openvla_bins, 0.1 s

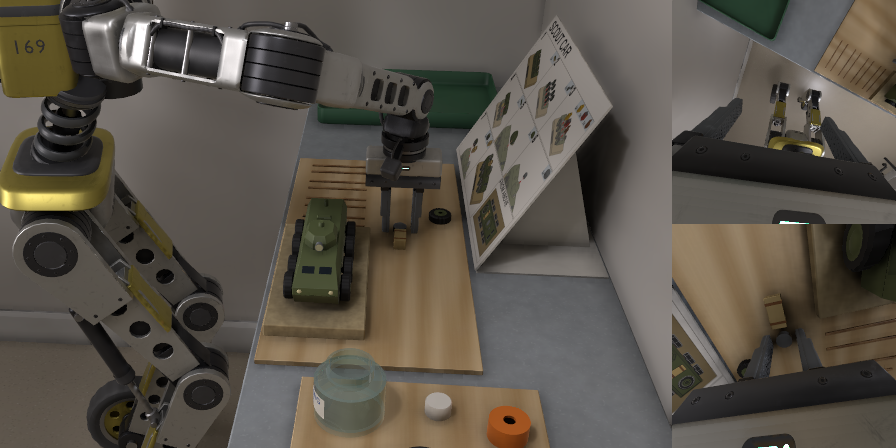R 99 -1 1296, -1 87 50, -100 -4 5, 33. L -116 -463 1451, -1 87 50, 16 49 -86, 110. Base. Camera 662, 1 -87 -50

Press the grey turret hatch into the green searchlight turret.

128 128 128 128 128 128 0 128 128 128 128 128 128 255 128 128 128
